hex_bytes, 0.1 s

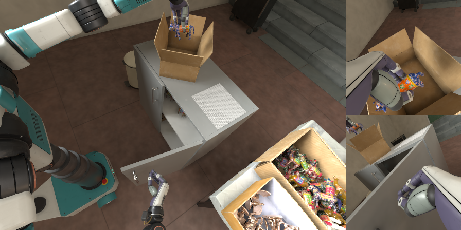R -17 748 106, -55 34 76, 81 0 59, 0, tips 16 49 118, 21 62 123, 4 48 121, -13 51 119, -28 54 107. L 103 422 711, 22 94 -25, -21 -21 -96, 19, tips 16 -27 122, 21 -62 122, 4 -60 123, -13 -60 119, -27 -56 107. Camera 1059, 9 87 49, 99 -11 0

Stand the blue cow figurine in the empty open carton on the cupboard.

800800800800800800FFF7F97DF80C8017E97F78008008008008008007FF80F807800800800800800800F53800800800800800800800800800800800800800800800
